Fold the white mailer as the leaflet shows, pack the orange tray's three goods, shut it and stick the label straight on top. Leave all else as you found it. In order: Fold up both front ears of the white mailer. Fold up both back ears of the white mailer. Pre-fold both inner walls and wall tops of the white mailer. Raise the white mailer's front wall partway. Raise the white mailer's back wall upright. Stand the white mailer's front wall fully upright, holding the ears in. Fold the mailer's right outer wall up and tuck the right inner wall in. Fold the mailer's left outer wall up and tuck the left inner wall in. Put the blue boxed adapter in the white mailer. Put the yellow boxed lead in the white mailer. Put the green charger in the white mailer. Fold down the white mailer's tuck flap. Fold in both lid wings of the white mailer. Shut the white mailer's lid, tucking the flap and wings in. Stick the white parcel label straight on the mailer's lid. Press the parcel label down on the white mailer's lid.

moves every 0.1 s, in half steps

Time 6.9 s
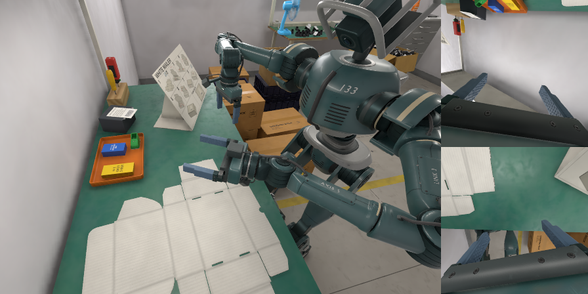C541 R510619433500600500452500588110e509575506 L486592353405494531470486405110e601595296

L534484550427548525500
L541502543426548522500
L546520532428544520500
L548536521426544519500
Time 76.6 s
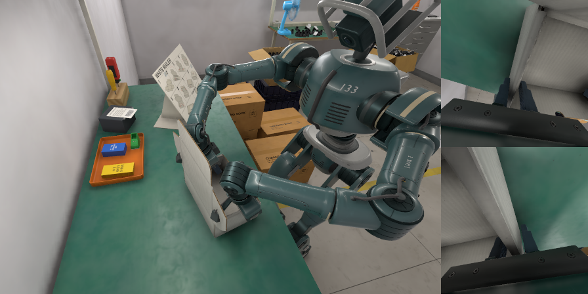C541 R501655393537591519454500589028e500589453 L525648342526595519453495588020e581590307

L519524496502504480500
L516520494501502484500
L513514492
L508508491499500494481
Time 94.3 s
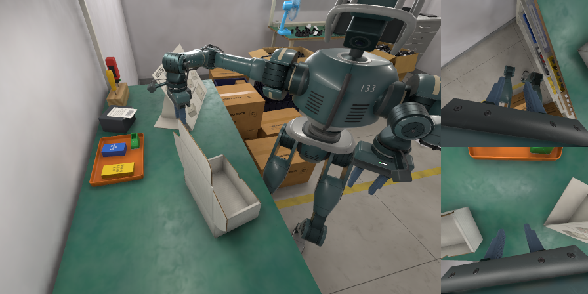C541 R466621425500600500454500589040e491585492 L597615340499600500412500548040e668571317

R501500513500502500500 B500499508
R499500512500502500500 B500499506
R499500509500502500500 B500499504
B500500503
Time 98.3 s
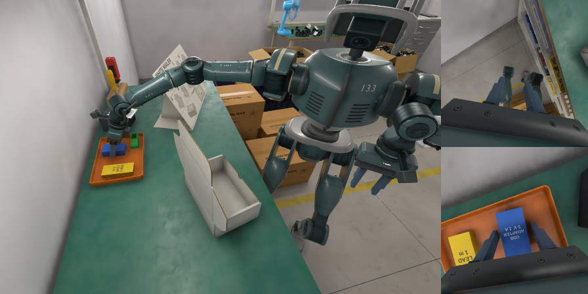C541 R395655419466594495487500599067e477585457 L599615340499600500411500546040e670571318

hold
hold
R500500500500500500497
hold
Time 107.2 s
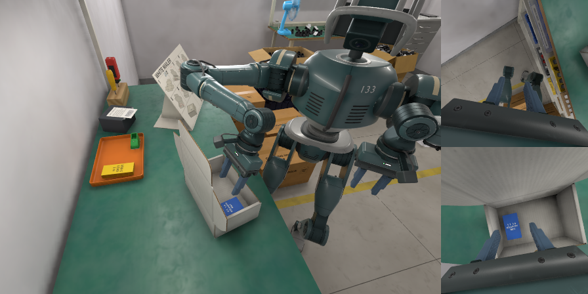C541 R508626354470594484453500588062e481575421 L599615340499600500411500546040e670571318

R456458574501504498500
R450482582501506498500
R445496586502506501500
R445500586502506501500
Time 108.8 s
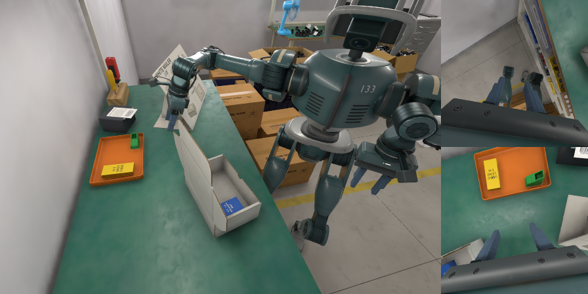C541 R452622417467594491475500597062e493586493 L599615340499600500411500546040e670571318

R408508453502508501500
R414516445500508500500
R419524441500506500500
R421530438501504503500
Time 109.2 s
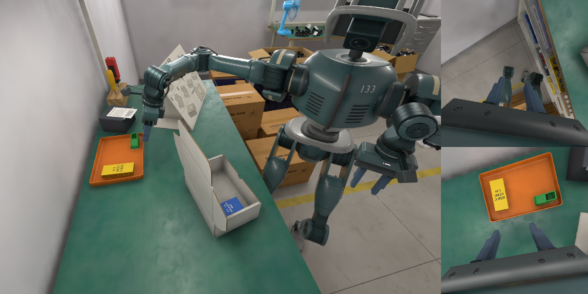C541 R433626406467594493480500598062e484582478 L599615340499600500411500546040e670571318

R424538438e470488421
R429546441499502502500e475488420
R440550453e485494431
R449550465
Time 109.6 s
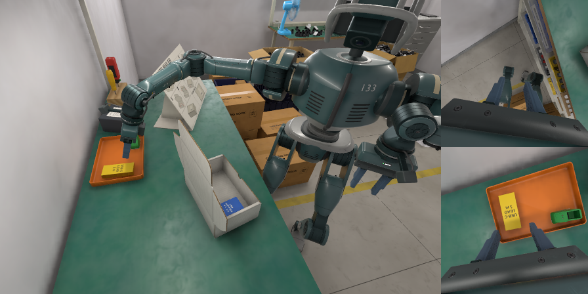C541 R418636395467594494481500598062e478580462 L599615340500600500411500546040e670571318

R464540475
R478530482
R488516489
hold
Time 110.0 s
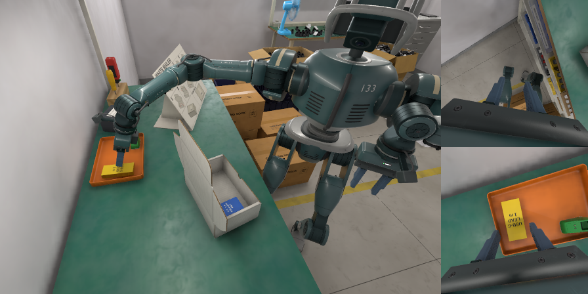C541 R413642393467594494481500598062e477581455 L599615340499600500411500546040e670571318

hold
hold
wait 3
R490524498500502500505
R478552497
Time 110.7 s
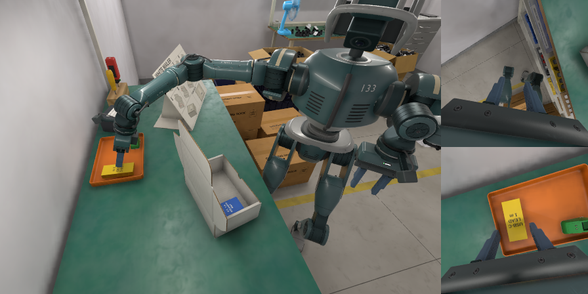C541 R413644392466594494481500598065e477582454 L599615340499600500411500546040e670571318

R473566496500502500500
R476562496500504500500
R485544497
R491522499
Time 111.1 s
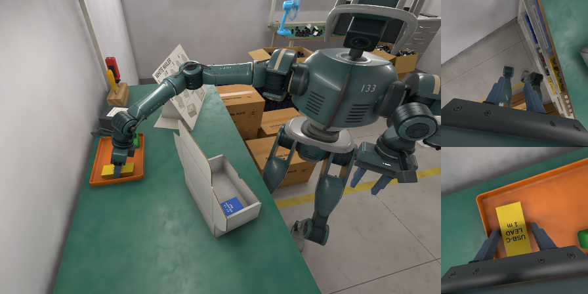C541 R408656391467594494483500599067e476586446 L599615340499600500411500546040e670571318

hold
hold
R500500500500500500497
hold
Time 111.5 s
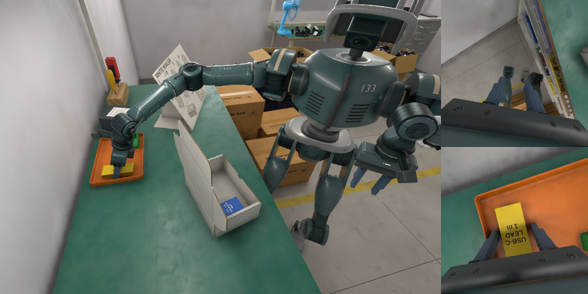C541 R407657391466594494483500599064e476587446 L599615340499600500411500546040e670571318

R500500500500500500497
hold
R500500500500500500497
hold
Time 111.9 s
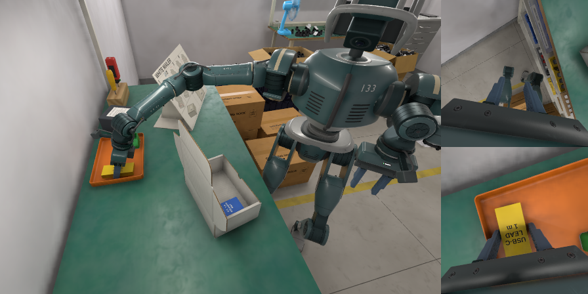C541 R407657392466594494483500599058e476587446 L599615340499600500411500546040e670571318

R500500500500500500497
hold
R500500500500500500497
hold
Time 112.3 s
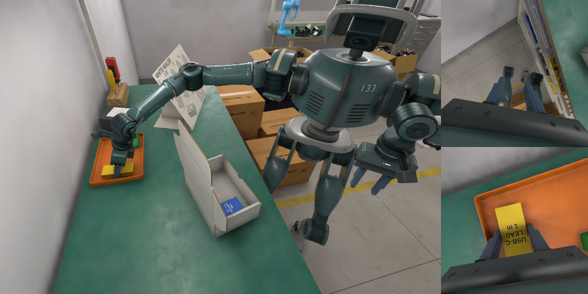C541 R407657392466594494483500599052e476587446 L599615340499600500411500546040e670571318

R500500500500500500497
hold
R500500500500500500497
hold
hold
R500500500500500500497
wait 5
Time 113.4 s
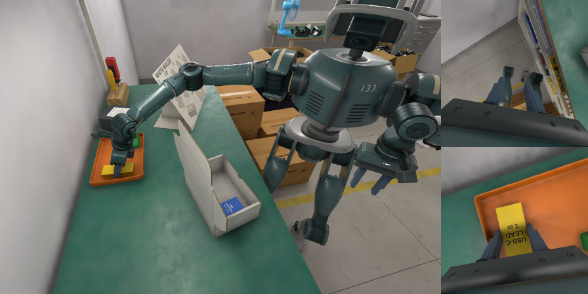C541 R407657392466594494483500599049e476587446 L599615340499600500411500546040e670571318

R501500498e502508504
Re501520503
R502502501e503524507
Re503522507
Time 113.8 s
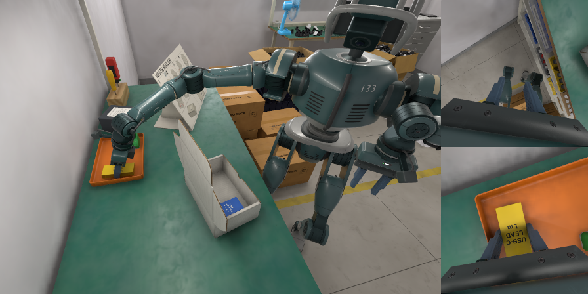C541 R407657391466594494483500599049e477590447 L599615340499600500411500546040e670571318

R500502500e502522501
Re503524499
R500504500e503524499
Re504526501
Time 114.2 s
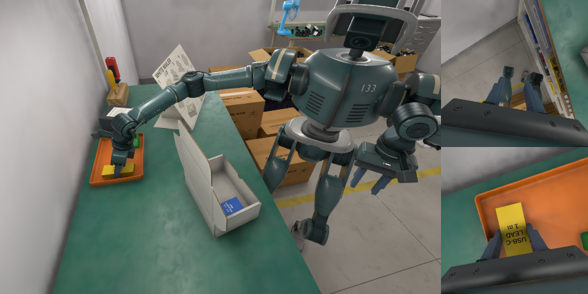C541 R407657391466594495483500599049e477595447 L599615340499600500411500546040e670571318

Re504524501
Re506526499
Re507524500
R501506498498500499500e507526497
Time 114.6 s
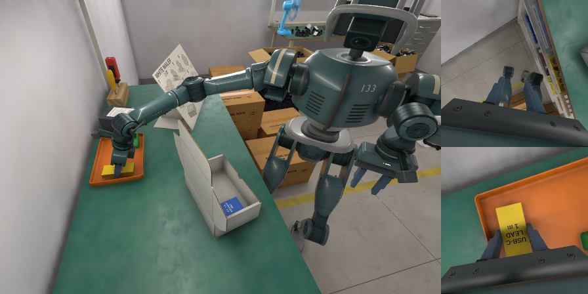C541 R407657391466594495483500599049e478600447 L599615340499600500411500546040e670571318

Re508528496
Re507526493
Re508528491
Re511532488
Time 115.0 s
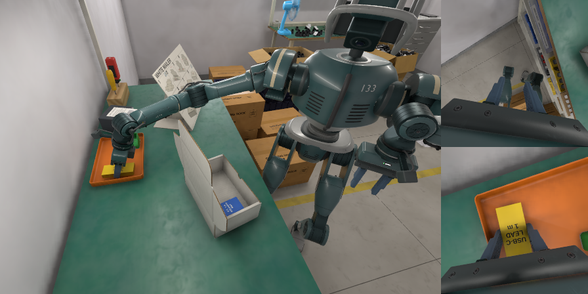C541 R407656391466594494483500599049e480606446 L599615340499600500411500546040e670571318

Re512532486
R504498501e508524491
R508476503e502506504
R510446502
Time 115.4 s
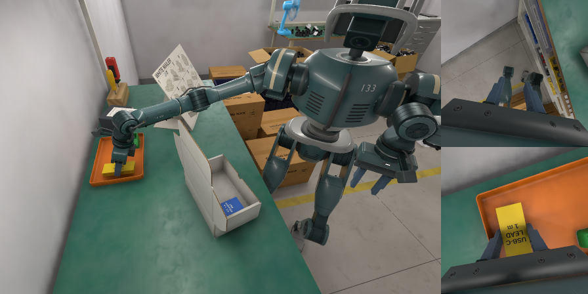C541 R408653392466594494483500599049e482610445 L599615340500600500411500546040e670571318

R518416505
R530404509
R545406512501498498500
R560414515501496498500e496476541
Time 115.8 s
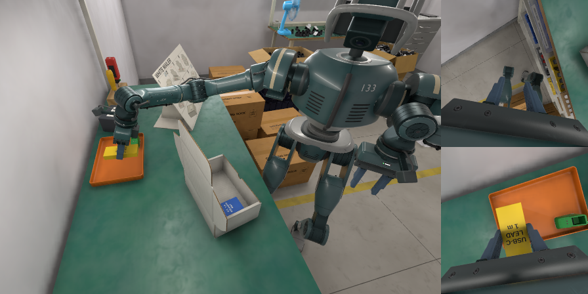C541 R416632394466594494482500598049e480604451 L599615340500600500411500546040e670571318

R573426517500496500500e500480549
R581434520498494499500e502478553
R586436520499492497500e501460554
R588438520501492498500e503446558
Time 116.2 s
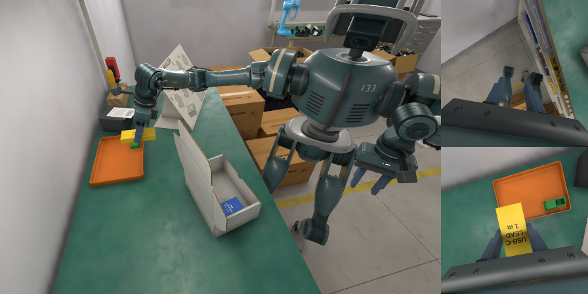C541 R434617398466594492478500597049e480598463 L599615340500600500411500546040e670571318

R588440520501492498500e506438555
R588442520499492497500e510426556
R588440520499490497500
R588440520499490497500e518424544
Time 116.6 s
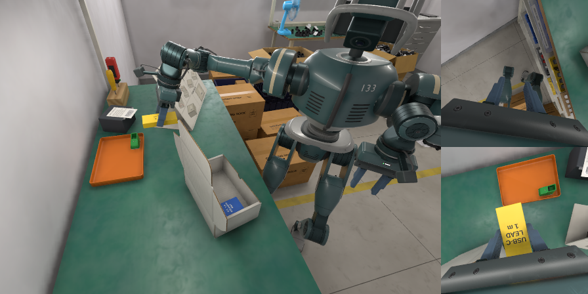C541 R454604402467594490471500596049e482582475 L599615340500600500411500546040e670571318

R588440520499490497500e525420541
R588440520499490497500e527428535
R591442517500490500500e527434528
R590460507500490500500e532428524
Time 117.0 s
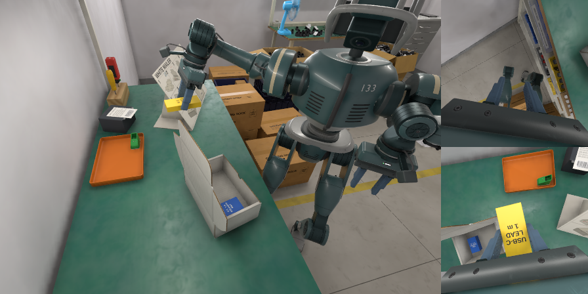C541 R473591406467593488464499593049e488566483 L599615340500600500411500546040e670571318

R590498489499490497500e525438510
R577536473499490497500
R549570461499492497500
R530590453499492497500
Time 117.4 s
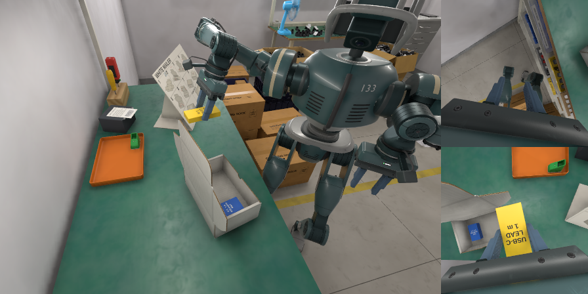C541 R487599401468594486458499591049e490557482 L599615340500600500411500546040e670571318

R521594452
R518592449498496499500
R519590445
R519584440
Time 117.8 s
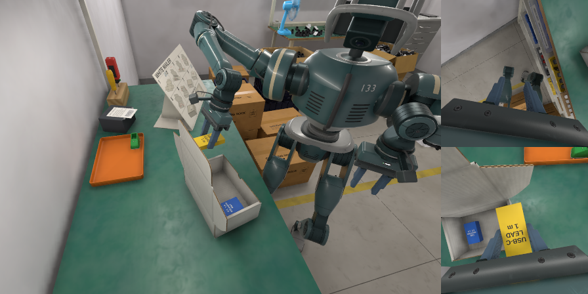C541 R492622388469594485454499589049e487550468 L599615340500600500411500546040e670571318

R516568438
R514550441
R511534452
R508522467
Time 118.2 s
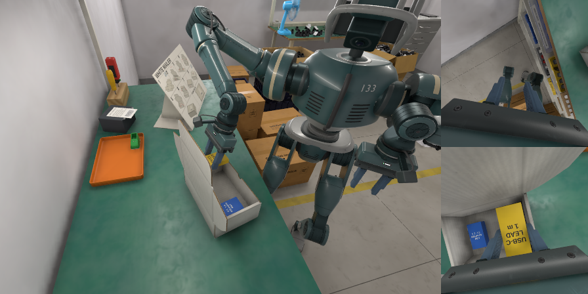C541 R496632377470594485454499589049e486543447 L599615340500600500411500546040e670571318

R504510483
hold
hold
hold
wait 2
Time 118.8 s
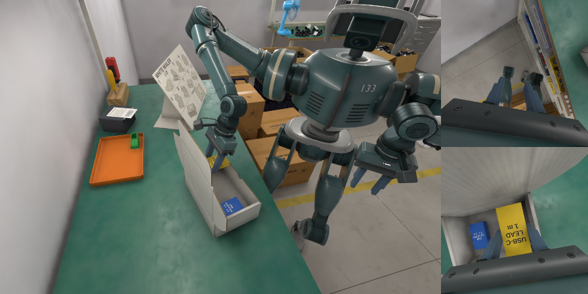C541 R496633375470594484454500589049e487543444 L599615340499600500411500546040e670571318

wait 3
R497500501
hold
hold
R500498500
hold
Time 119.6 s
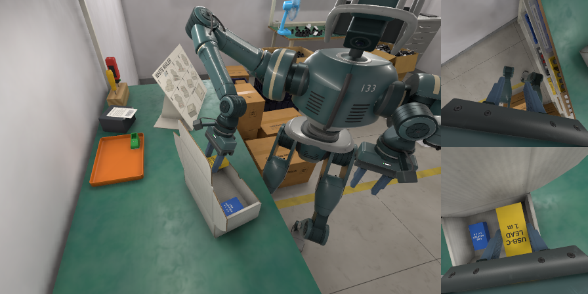C541 R496633376470594484454500589049e486543445 L599615340499600500411500546040e670571318

R500500500
R500516500
R500536500500498500500
R499560497
